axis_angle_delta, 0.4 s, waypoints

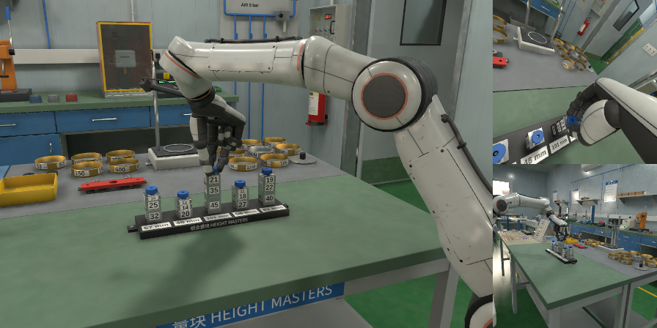R 688 245 922, 2 0 -100, 68 -73 1, 15, tips 15 46 176, 35 82 178, 8 84 178, -14 61 79, -31 59 72. Base. Camera -243 532 1219, 89 -36 -29, -38 -93 1

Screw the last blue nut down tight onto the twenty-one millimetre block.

position: 0.0 0.0 0.0; rotation: 0.04 0.37 -0.93 0.5; gripper: 2.2; thumb: 0.0 -0.3 0.0; index: -0.1 0.3 0.0; middle: 0.1 0.5 0.0; ring: 0.0 0.0 0.0; little: 0.1 0.0 0.0
base: 0.0 0.0 0.0
